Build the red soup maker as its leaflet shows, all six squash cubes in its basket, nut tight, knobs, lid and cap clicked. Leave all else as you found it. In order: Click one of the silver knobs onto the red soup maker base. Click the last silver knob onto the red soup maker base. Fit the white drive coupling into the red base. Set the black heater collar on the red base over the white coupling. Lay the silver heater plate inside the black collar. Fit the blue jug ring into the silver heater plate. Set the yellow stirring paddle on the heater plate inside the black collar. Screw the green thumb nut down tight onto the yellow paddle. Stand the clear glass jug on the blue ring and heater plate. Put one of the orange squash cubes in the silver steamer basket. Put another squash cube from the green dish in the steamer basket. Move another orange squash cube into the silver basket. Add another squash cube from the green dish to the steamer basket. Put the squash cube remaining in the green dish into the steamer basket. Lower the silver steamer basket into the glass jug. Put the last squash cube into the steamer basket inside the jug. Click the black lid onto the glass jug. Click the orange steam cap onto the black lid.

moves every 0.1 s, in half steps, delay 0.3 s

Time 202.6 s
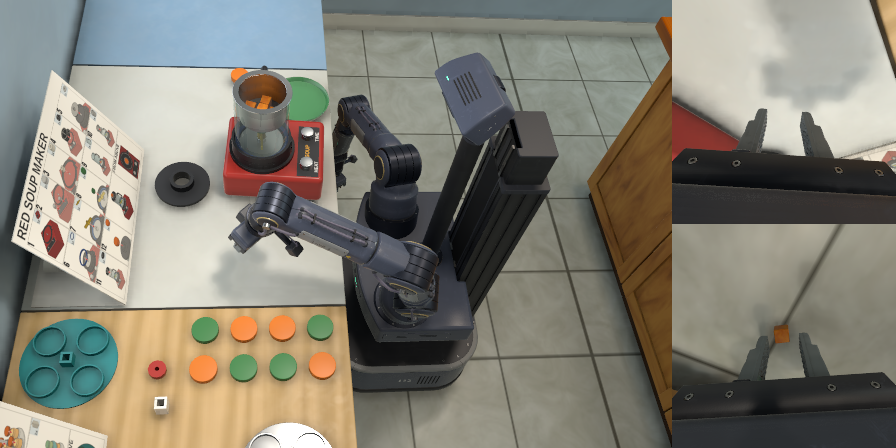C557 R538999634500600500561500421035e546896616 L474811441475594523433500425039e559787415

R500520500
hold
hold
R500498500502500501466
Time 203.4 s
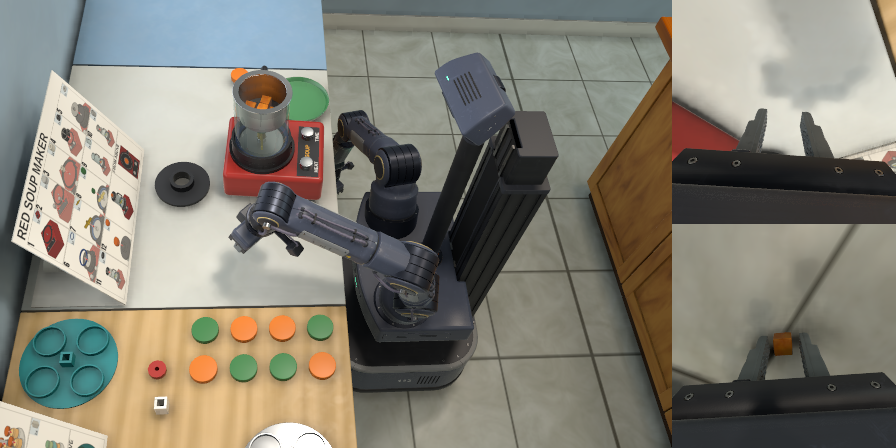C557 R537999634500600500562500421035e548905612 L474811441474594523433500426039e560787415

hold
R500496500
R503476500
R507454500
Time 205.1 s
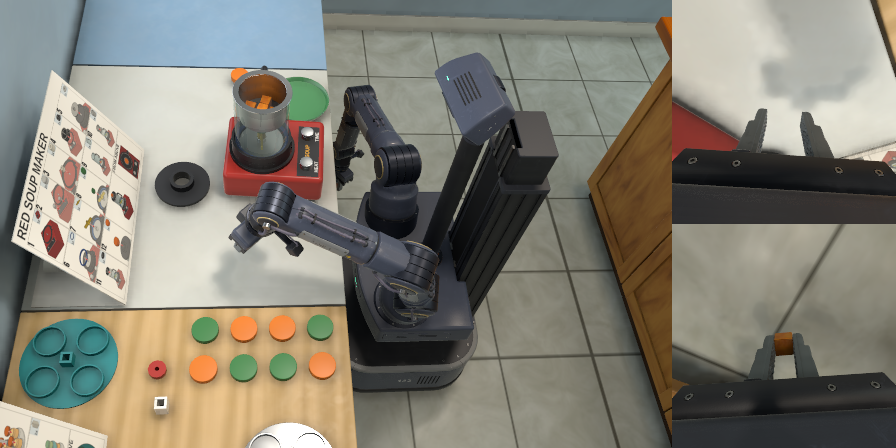C557 R544999635500600500562500421020e551885621 L474810441474594523433500425039e559787415

R501466498e500468500 L503466500e502466501
R500458500e500460500 L501458498e500460500
R500452500e500454500 L501452498e497456500
R500446500e499448502 L502448497e497458500
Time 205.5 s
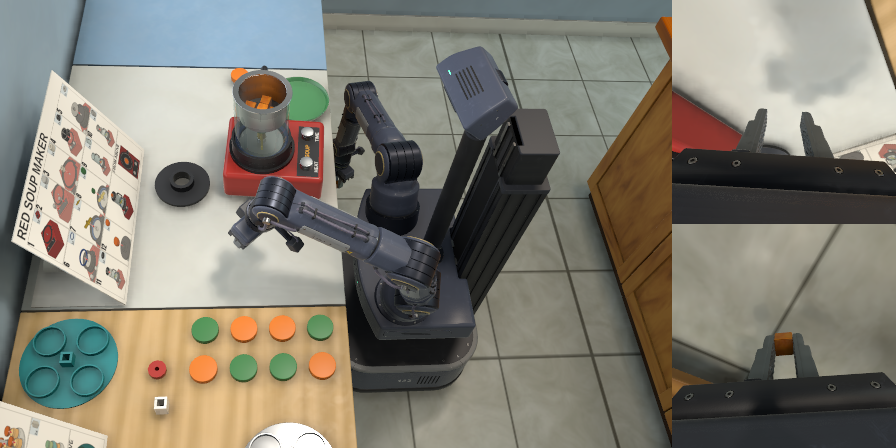C557 R544999635500600500562500421020e551881621 L474805441474594523433500426039e559783415

R500444500e499446502 L504446498e496458502
R500452500e500454500 L501454498e499458502
R498454499e500458500 L501456498e500458500
R500456500e500458500 L501456498e500458500
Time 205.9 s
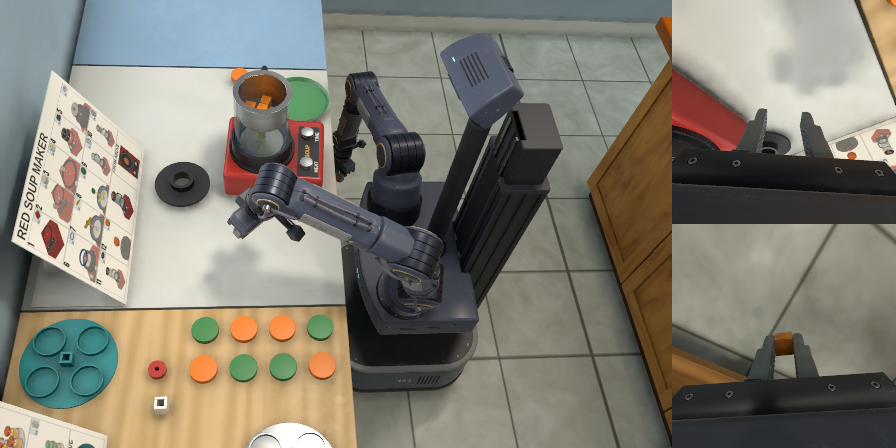C557 R544999635500600500562500421020e550871621 L474795441474594523433500425039e559774415

R500456500e500458500 L502456497e500458500
R501458498e501462498 L503458500e503458500
R501458498e500460500 L504458498e503458500
R500458500e500462500 L502460497e501458498
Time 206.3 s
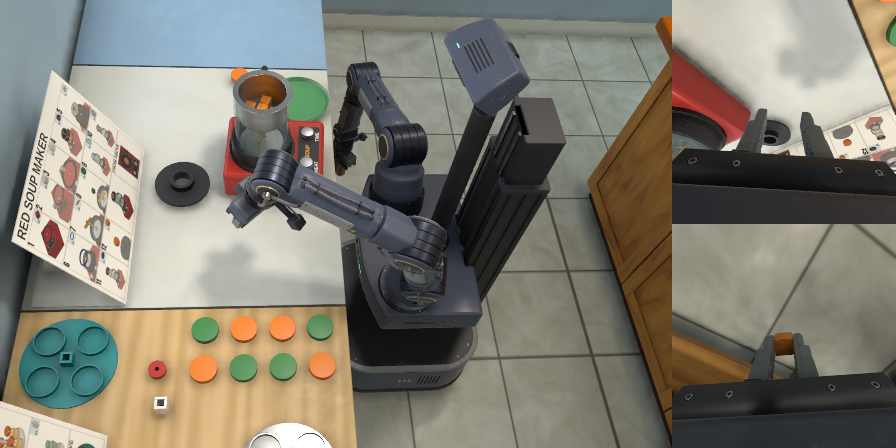C557 R544994635500600500562500421020e550859621 L474784441474594523433500425039e558763415

R500454500e500458500 L501456498e500458500
R500458500e500460500 L501458498e500458500
R500454500e500456500 L503454500e500458500
R501456498e500458500 L504456498e501458498
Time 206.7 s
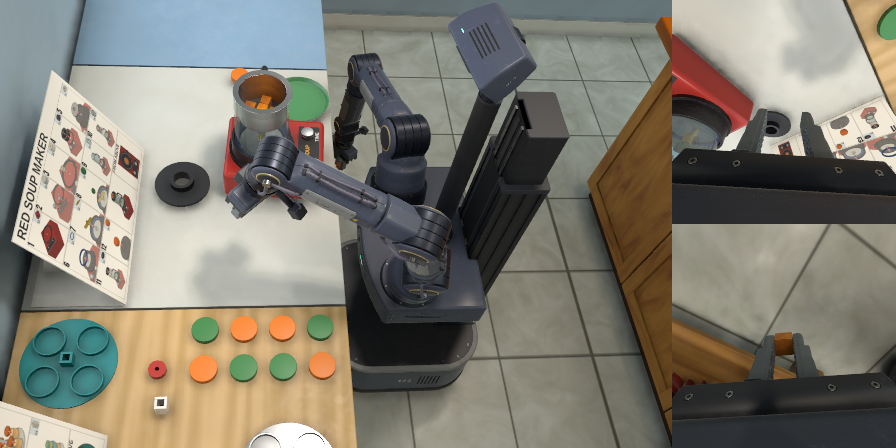C557 R544986635500600500562500421020e550850621 L474775441474594523433500425039e559754415

R501458498e500460500 L502460497e503458500
R501456498e500458500 L502456497e502458501
R500456500e500458500 L503456500e500458500
R502456501e500460500 L503458500e500458500
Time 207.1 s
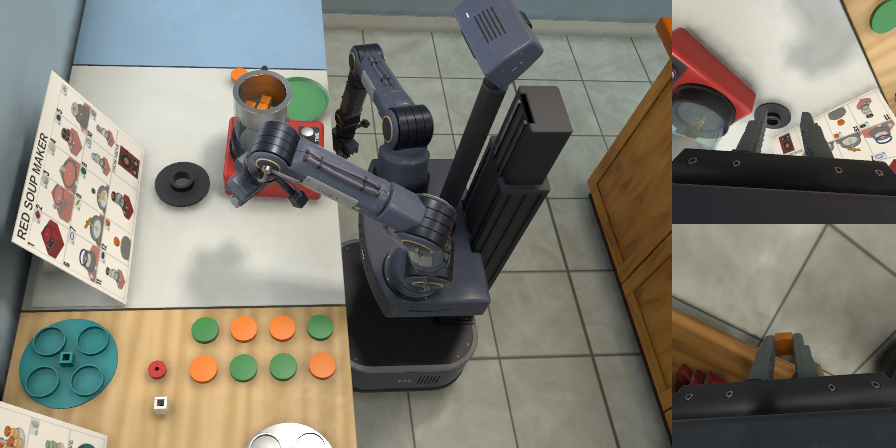C557 R544976635500600500562500421020e550841621 L474766441474594523433500425039e559745415

R500460500e500462500 L502460497e501458498
R500456500e500458500 L502456497e500458500
R501456498e500458500 L502458497e502458501
R501454498e500456500 L503456500e500458500
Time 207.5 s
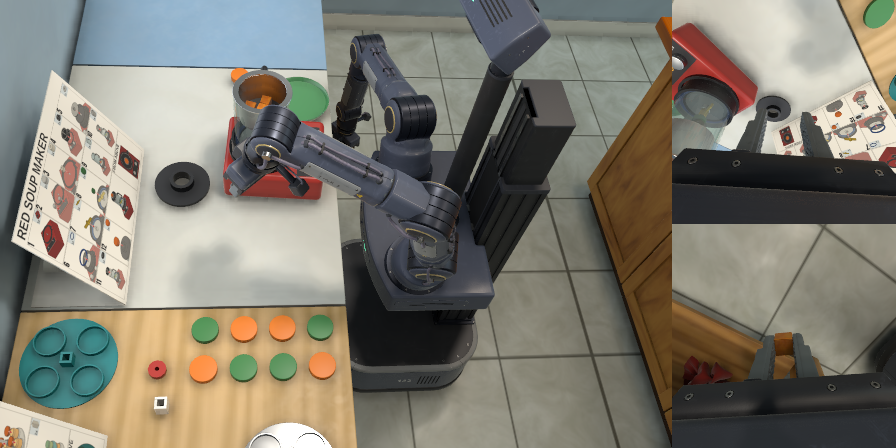C557 R544969635500600500562500421020e550834621 L474758441475594523433500425039e559738415

R501454498e500456500 L503454500e500458500
R500456500e500460500 L502458497e500458500
R500458500e500460500 L502458497e500458500
R500458500e500460500 L502458497e500458500
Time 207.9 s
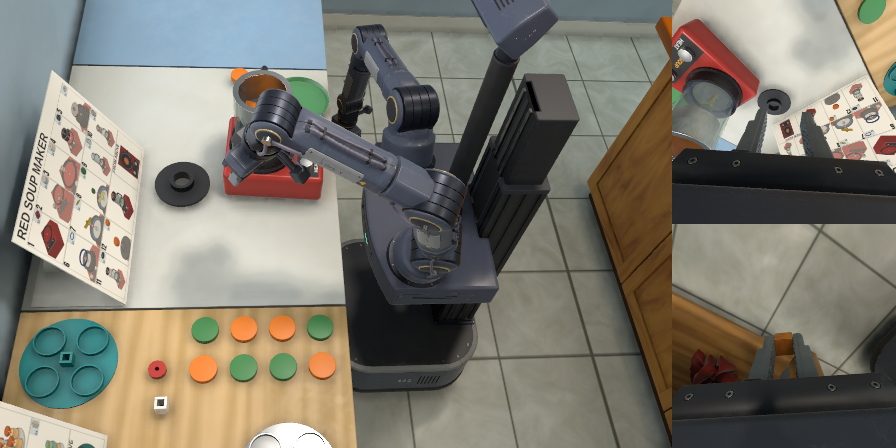C557 R544959635500600500562500421020e550825621 L474749441474594523433500426039e559729415

R502456501e500458500 L504456498e500456500
R503456500e500458500 L504458498e500458500
R501456498e500458500 L502456497e500458500
R500454500e500456500 L501456498e500456500
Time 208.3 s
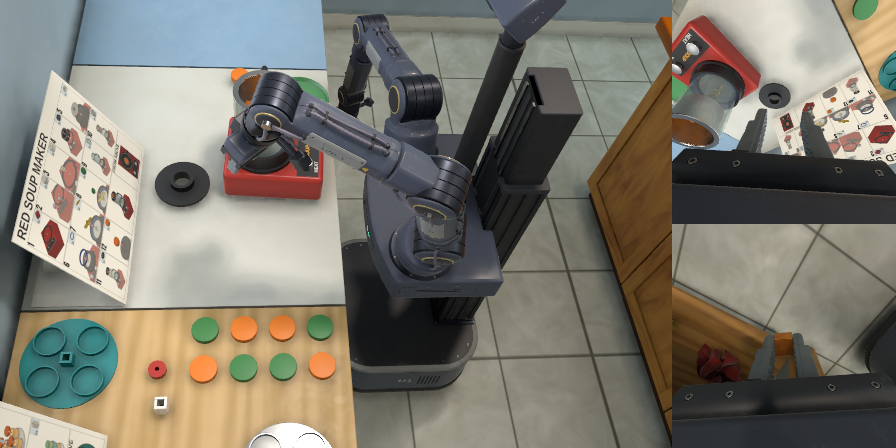C557 R544950635500600500562500421020e550816621 L474740441475594523433500426039e559720415

R500456500e500458500 L503456500e500456500
R501454498e500456500 L504456498e500458500
R501456498e500458500 L502456497e500460500
R501458498e500460500 L502458497e501458498
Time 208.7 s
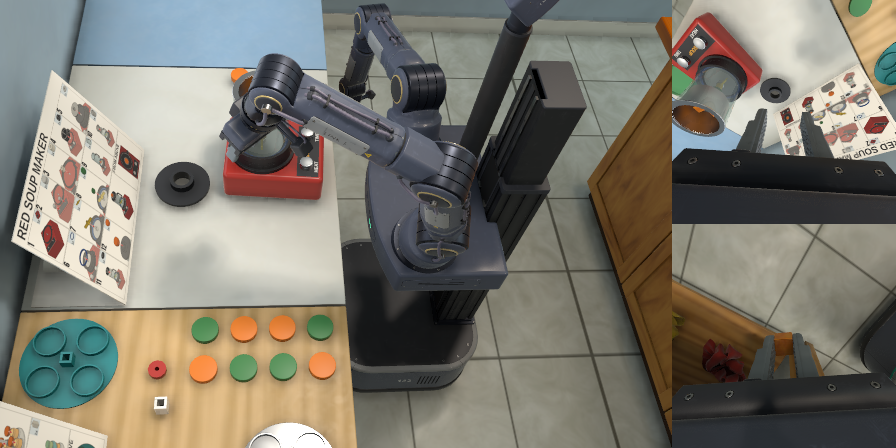C557 R544941635500600500562500421020e550807621 L474731441475594523433500426039e559711415

R501464498e501466498 L504464498e504456498
R501470498e502474497 L504470498e507458498
R500476500e501480498 L502476497e504470498
R500482500e500486500 L502484497e502482501
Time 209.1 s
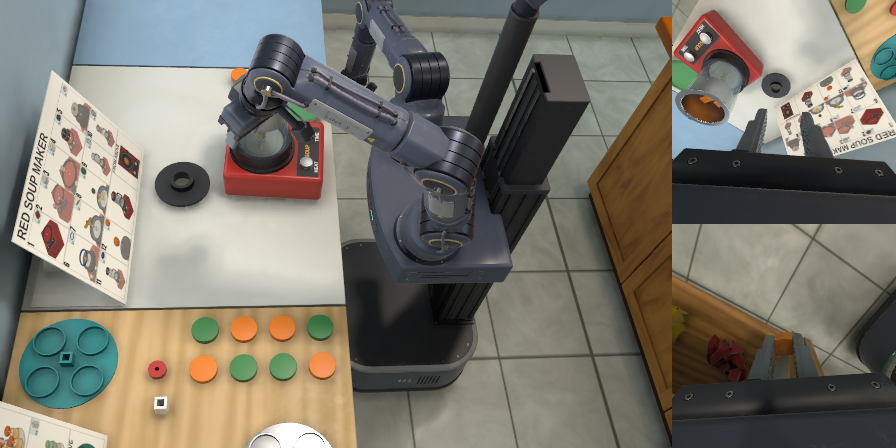C557 R544932635500600500562500421020e550796621 L474722441475594523433500426039e559699415

Re500494500 L504492498e500496500
hold
L502498497
hold
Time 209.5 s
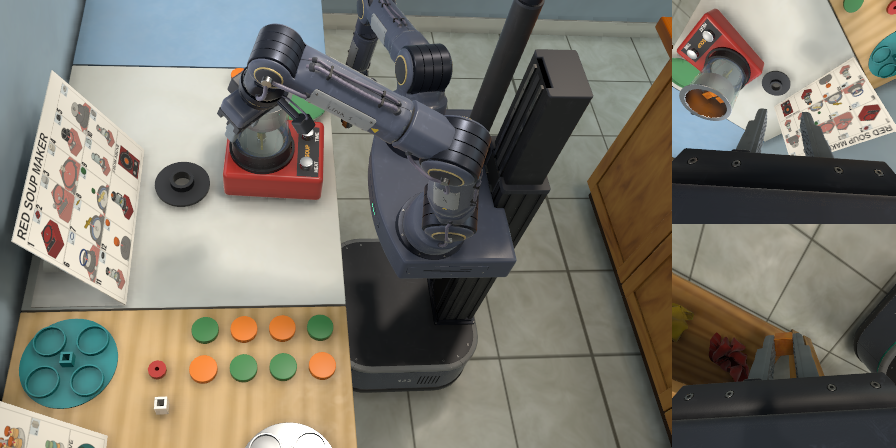C557 R544929635500600500562500421020e551793621 L474718441475594523433500426039e560695415

hold
R502472497
R504446495499502502500
R504414495499506502500
R503392492500506500500
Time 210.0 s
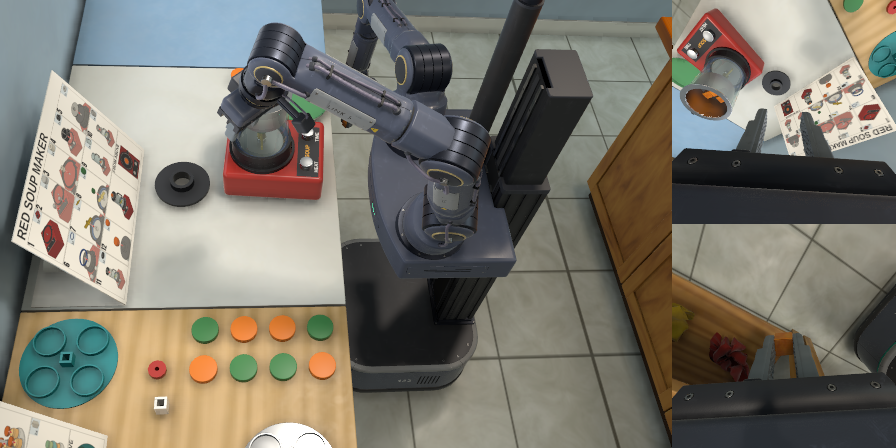C557 R544929635500600500562500421020e551793621 L474718441474594523433500425039e559695415

R503374492500506500500
R504368491498508499500
R504362491498508499500
R503362490498508499500e503368470
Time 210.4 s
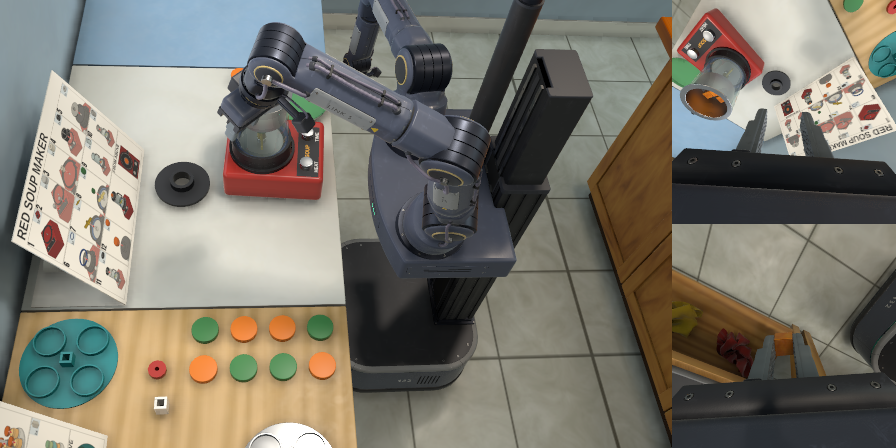C557 R545912634499600500560501420020e550776623 L474718441474594523433500425039e559695415

R504366491497508500500e512374461
R504364491499508502500
R504366491500508500500
R504364491498508499500
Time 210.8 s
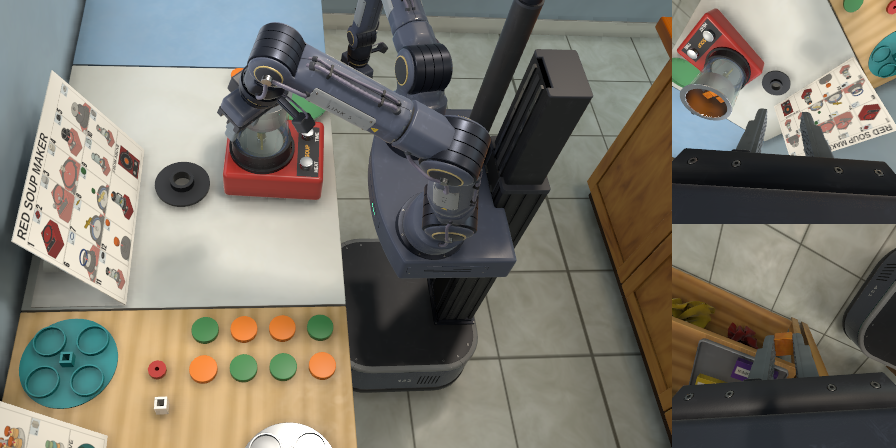C557 R545884632500600500555500416020e551748620 L474718441474594523433500425039e559695415

R504366491497508500500
R504364491499508502500
R504364491500508500500
R503362490498508499500
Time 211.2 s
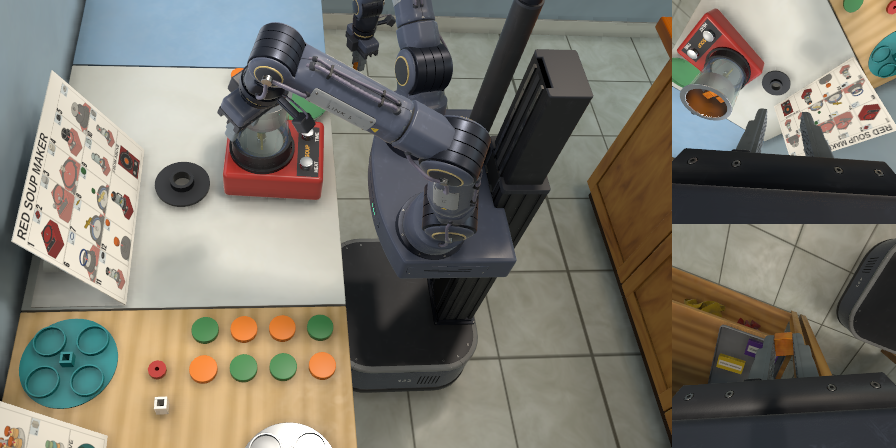C557 R546855631500600500550500413020e555722607 L474718441474594523433500425039e559695415

R499366484498508499500
R494364478498508499500
R486372462498510499500
R477382445499512502500
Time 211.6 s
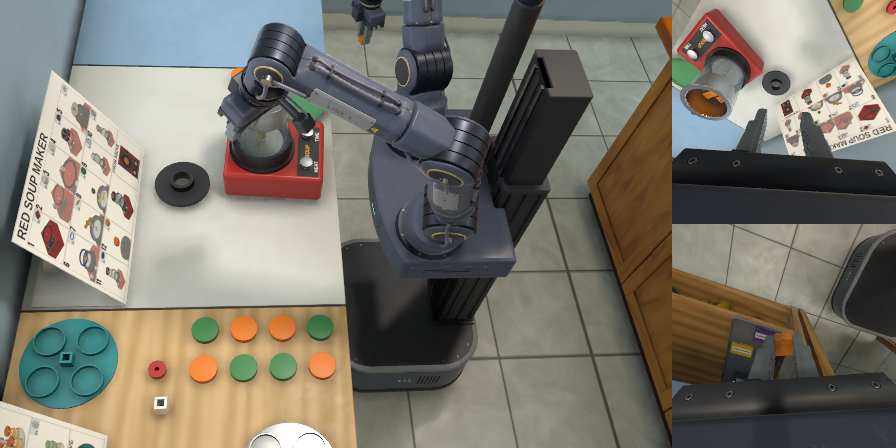C557 R546823628500600500544500410020e565699583 L474718441474594523433500425039e559695415

R466394429499514502500
R460402417498516499500
R454410408498516499500
R449416404497516500500
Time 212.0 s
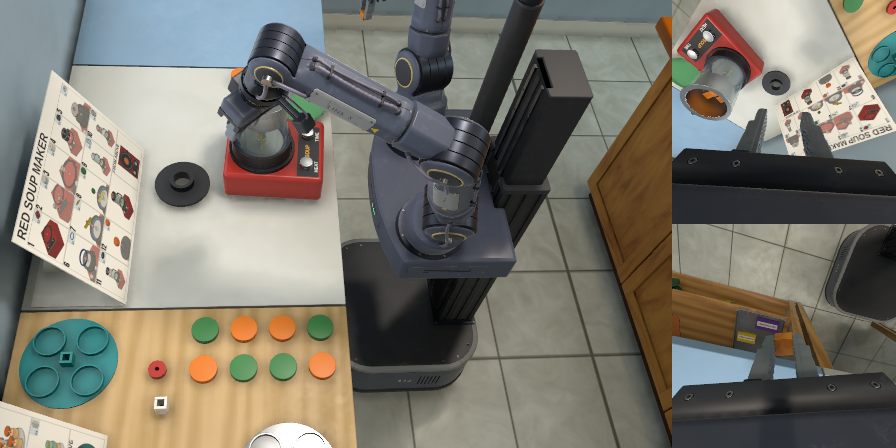C557 R543799621499600500538500407020e574692567 L474718441474594523433500425039e559695415

R449420404497516500500
R449420404498516499500e530502460
R449418402500516500500
R449420402499516502500
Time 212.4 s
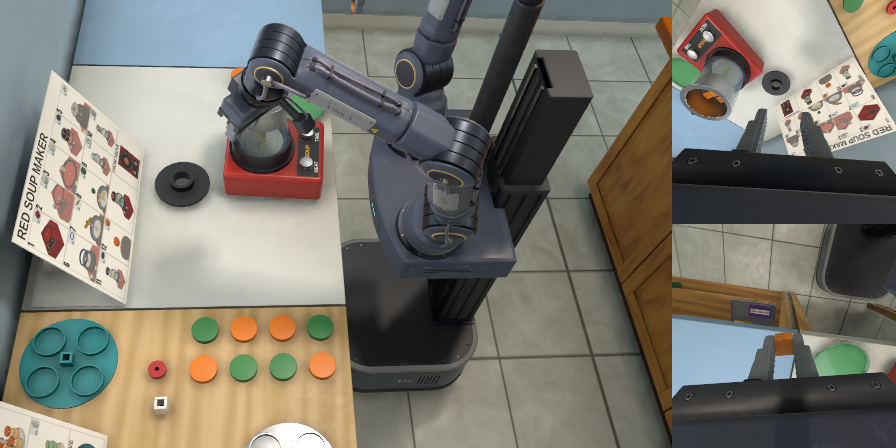C557 R534780601500600500526500404020e585690552 L474718440474594523433500425039e559695415

R447418400497516500500
R448422403497514500500
R444428398497516500500e484496511
R444438395497516500500e471494518
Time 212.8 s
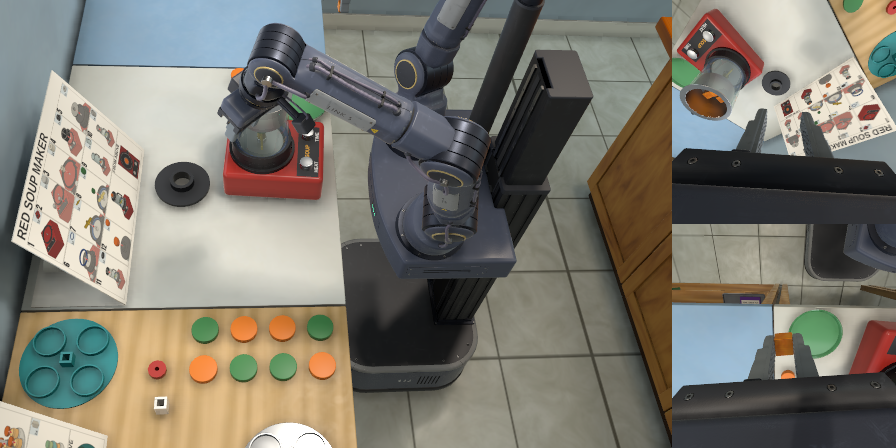C557 R522761578500600501513501401020e592691545 L474718440474594523433500425039e559695415

R442450391497516500500e460494533
R442460391497514500500e445498559
R455474416499510502500e445502569
R468486443499508502500e450506563
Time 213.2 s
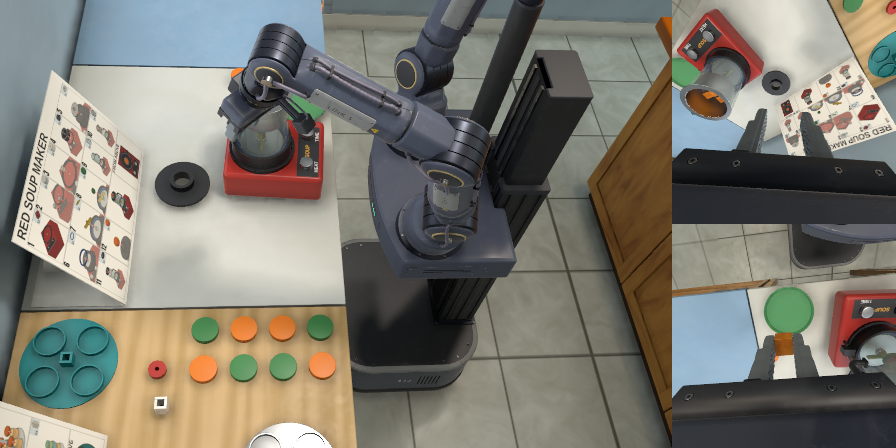C557 R510747556500600501502501400020e587690548 L474718440474594523433500425039e559695415

R477492458497506500500e458504536
R480492460497506500500e472498491
R480492457499506502500e484490445
R474494451499506502500e486488412
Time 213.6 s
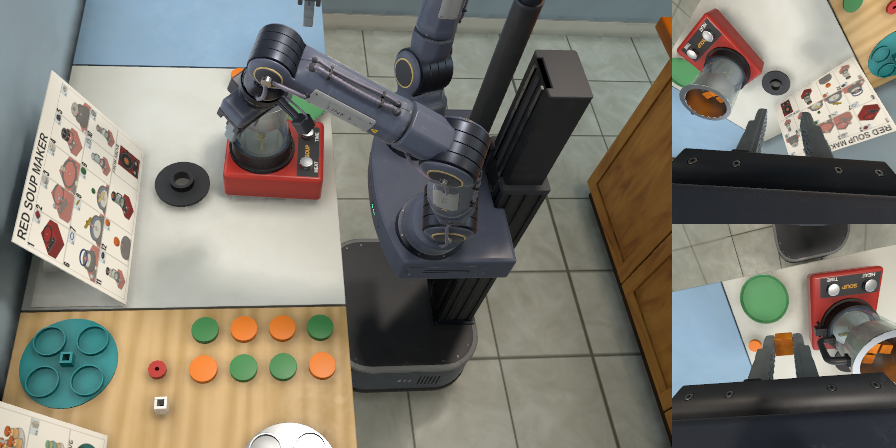C557 R502743541500600501495501400020e578690559 L474718440474594523433500425039e559695415

R459494424499508502500e469492384
R444498398499512502500e450504370
R440502387500514500500e440516380
R444506395499512502500e442522401
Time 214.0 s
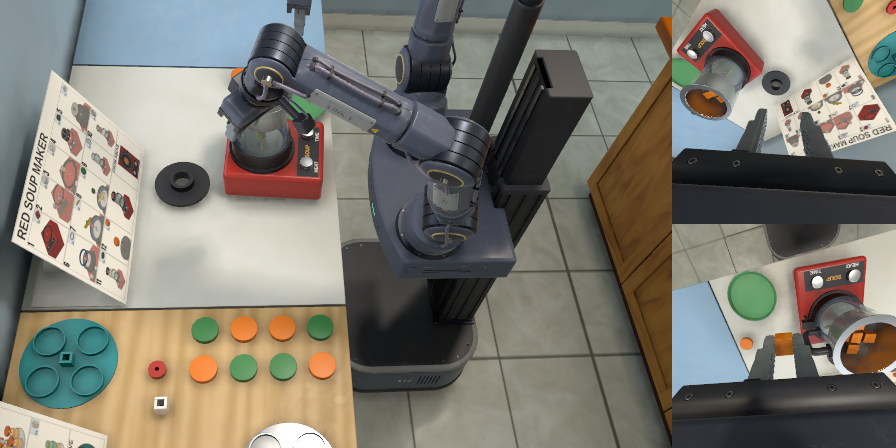C557 R496742530500600500489500401020e571688542 L474718440474594523433500425039e560695415

R459518419499510502500e456520429
R472530441499506502500e469518452
R484534465e483512472
R492532481
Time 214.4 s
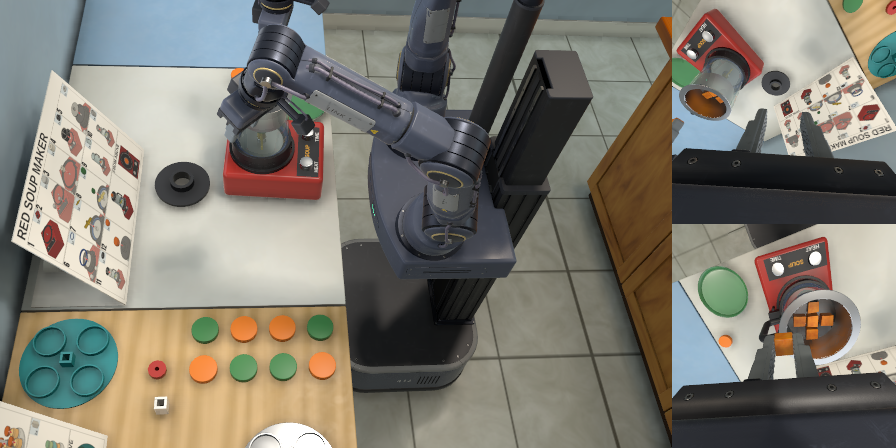C557 R484743507500600500481500402020e559692520 L474718440474594523433500425039e560695415

R498518493
hold
hold
hold
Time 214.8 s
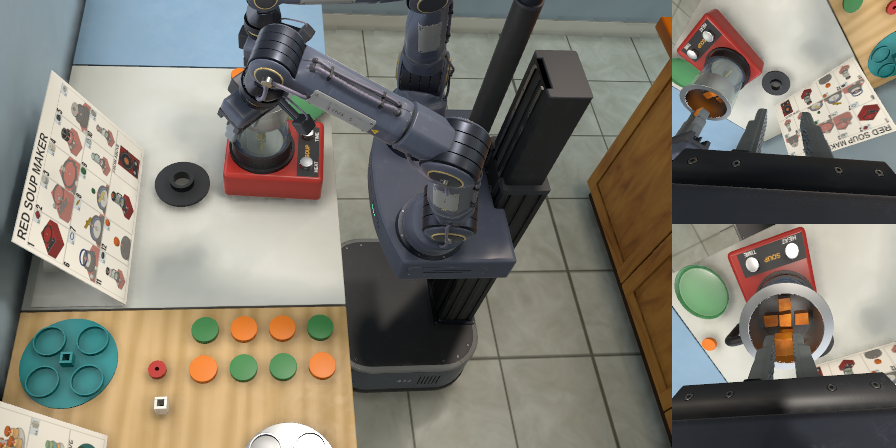C557 R480750500500600500479500402020e557694516 L474718440474594523433500425039e560695415

hold
hold
R505498504
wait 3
R502520501
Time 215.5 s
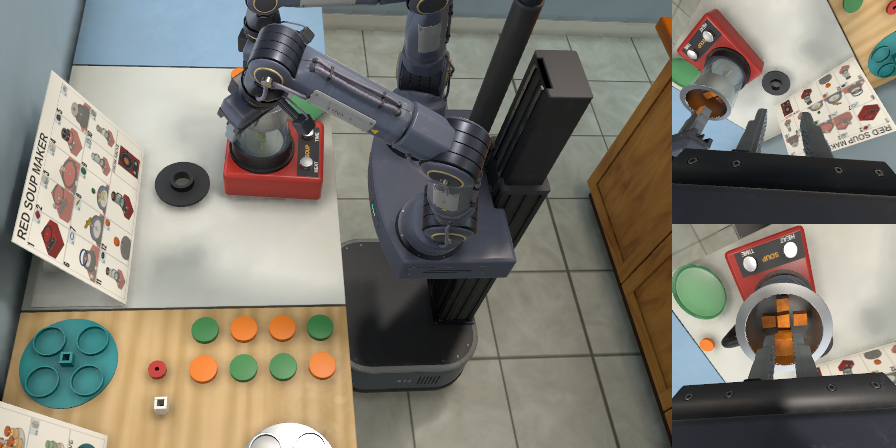C557 R480751500500600500479500402020e557694516 L474718440474594523433500426039e560695415

R502542501
R502556501
R502556501
R502546501
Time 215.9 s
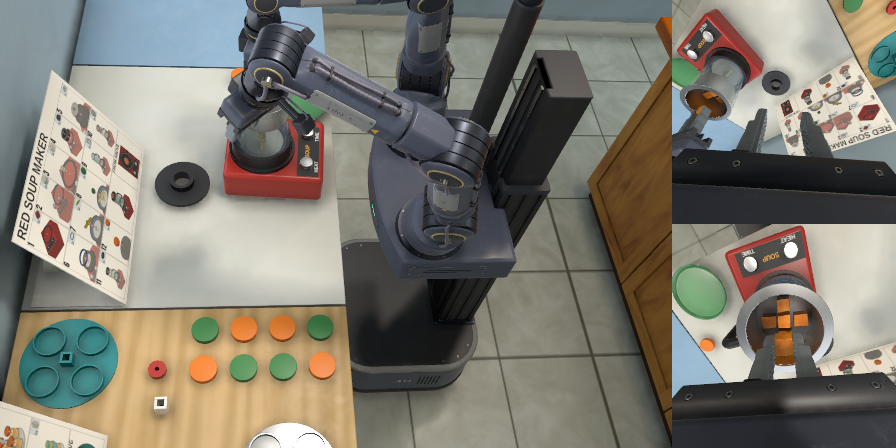C557 R480752500500600500479500402020e557694515 L474718440474594523433500426039e560695415

R503534502
R503516502
hold
R502500501
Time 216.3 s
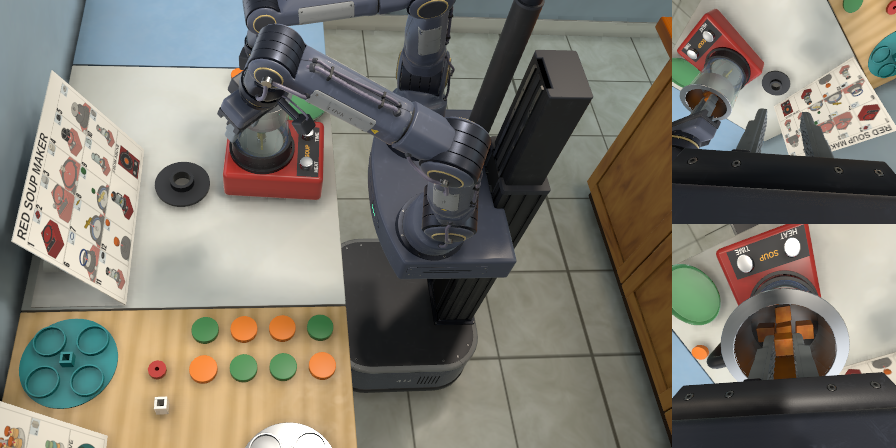C557 R480764500500600500479500402020e557695513 L474718440474594523433500426039e560695415

hold
R502500501500502500510
R502500501500502500507
hold
hold
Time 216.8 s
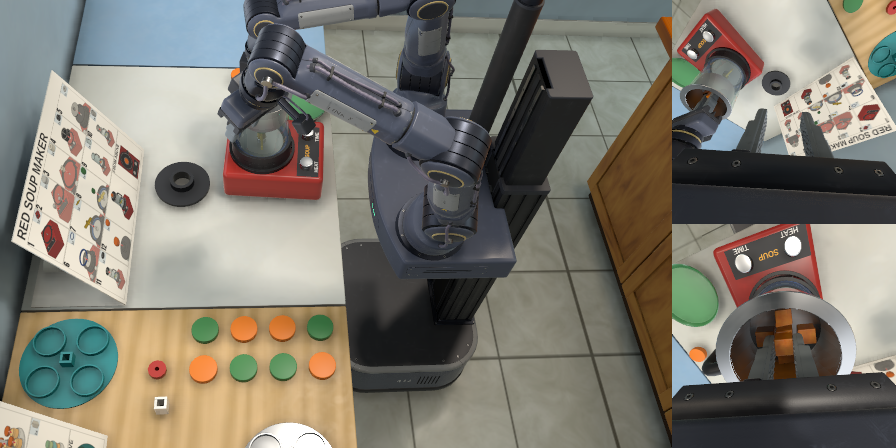C557 R480766500500600500478500402020e557695512 L474718440474594523433500426039e560695415

hold
hold
R502494501 L502498504
R502478501 L494498511
R503456502e502494514 L484502521500500500538
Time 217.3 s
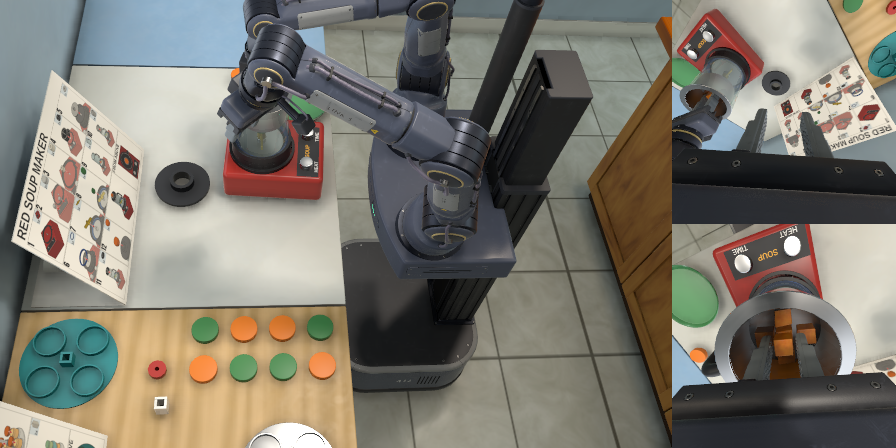C557 R480766500500600500478500402027e557695512 L474718440474594523433500426039e560695415

R503442502e502494517 L475528534498500499500
R502436507 L466556545497500498500
R505446526 L460574550497500498500
R510458550 L456584552497500498500
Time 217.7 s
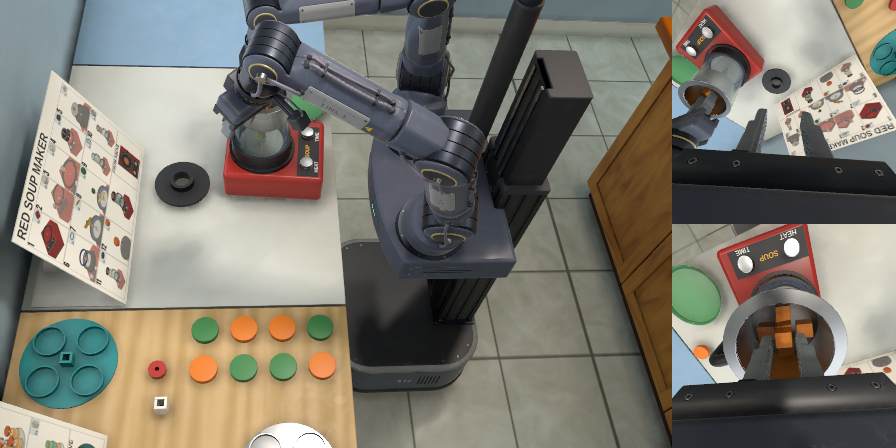C557 R480760500500600500478500402027e557695514 L471719443475594523433500425039e557695415

R512480577 L460588550497500498500
R515498594 L463588550497500498500
R517510603e517484563 L461590548497500498500
R517518603 L461588548495500496500
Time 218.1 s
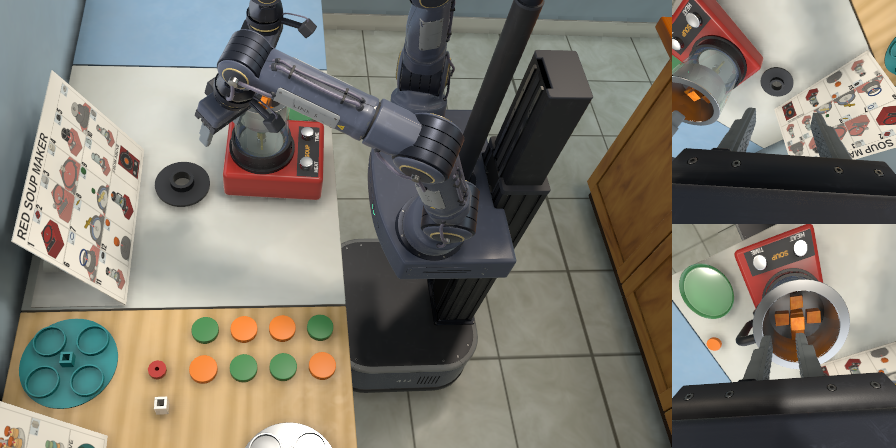C557 R481749509500600500478500402027e559692521 L461738454477595520433500425077e548698418

R515526599 L462588547495500496500
R516532595 L462590547498500496500
R515544589 L462590544498500496500
R516556582 L462592544495500496500
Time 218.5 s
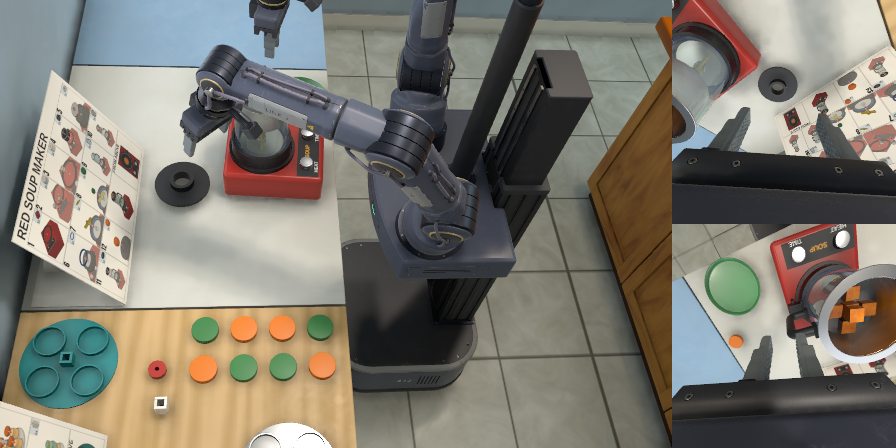C557 R484753531500600500478500402027e563689534 L452758465480597517433500426077e536702424

R512566564e493500530 L462592544495500496500
R509570544 L466590542497500498500
R506560525 L464592541497500498500
R504542511 L466592539
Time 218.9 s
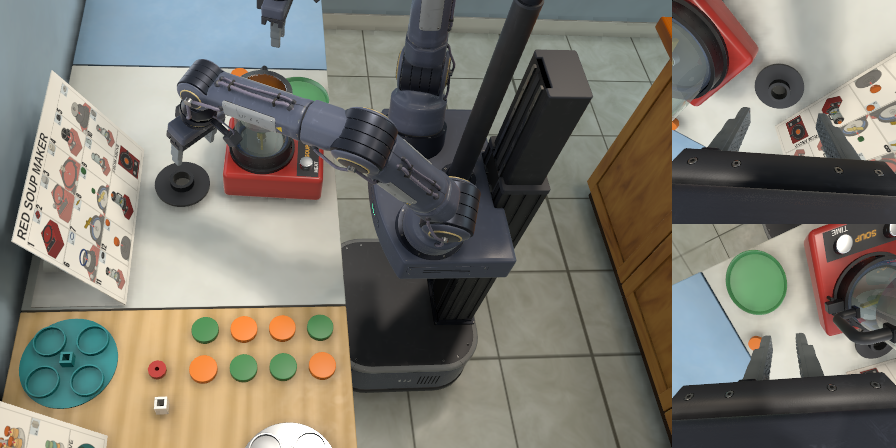C557 R486763547500600500478500402027e563689540 L445775473484598515433500426077e526708429

R502520501 L470592537498500499500
L474584531498500499500
L484568521498500499500
L492546511
